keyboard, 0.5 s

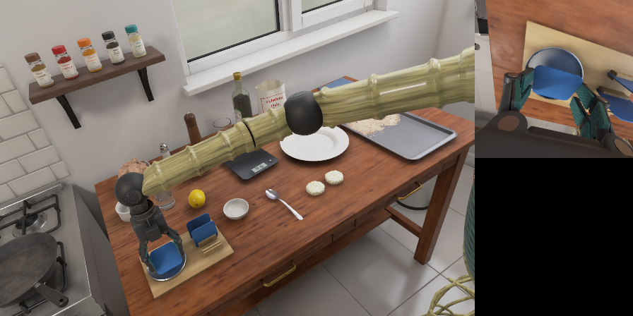R -324 714 542, 8 99 -14, 87 0 49, 75. Base. Camera 1632, -10 60 80, 99 16 0

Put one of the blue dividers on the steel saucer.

> a3 f14 w1 k2 l1 z13
